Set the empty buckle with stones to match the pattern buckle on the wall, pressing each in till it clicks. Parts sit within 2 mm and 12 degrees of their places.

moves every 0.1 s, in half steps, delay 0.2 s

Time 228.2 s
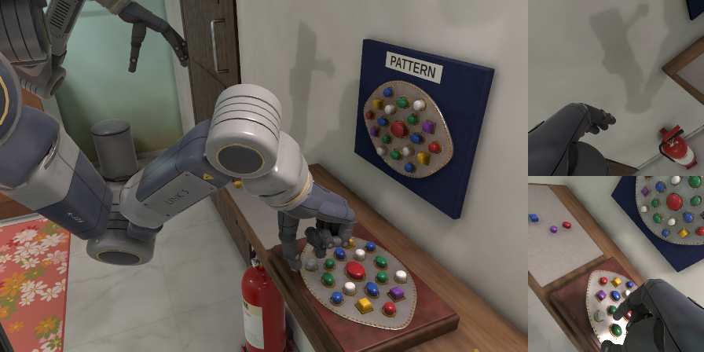C528 R507584352495600496577506563016t515528624i514574627m506543574r490540566l478539560e442580366 L434545479500600500407500464096t515512623i521394624m504394625r487393622l472396602e358551486

R499492438501506499500e571420561
R497494441501506499500e575414551
R497494441501506496500e574426523
R497496449501506496500e558444507
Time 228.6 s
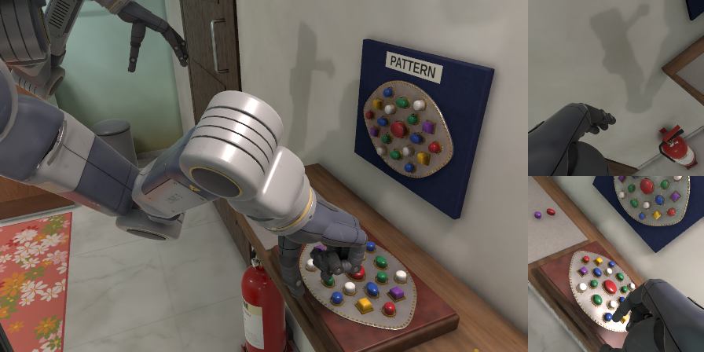C528 R508582337497600498581503559018t515524624i515570625m506543574r490540566l478539560e454570372 L434545479500600500407500463096t515512623i521394624m504394625r487393622l472396602e358551486

R498498463501508499500e541460502
R498498482e521478500
R497500495499502499500
hold
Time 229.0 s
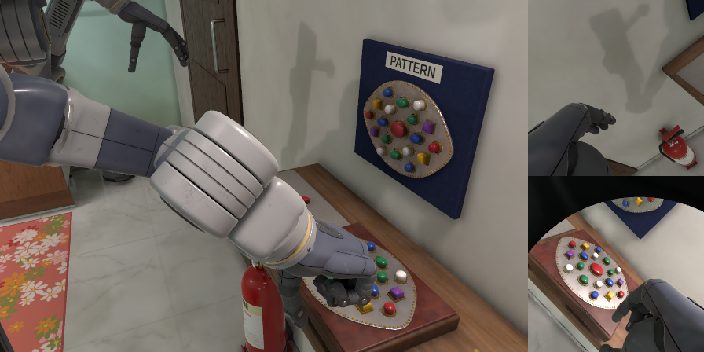C528 R508581326500600500584500555018t515524624i515570625m506543574r490540566l478539560e467557375 L434545479500600500407500464096t515512623i521394624m504394625r487393622l472396602e358551486

R497500503
hold
hold
hold
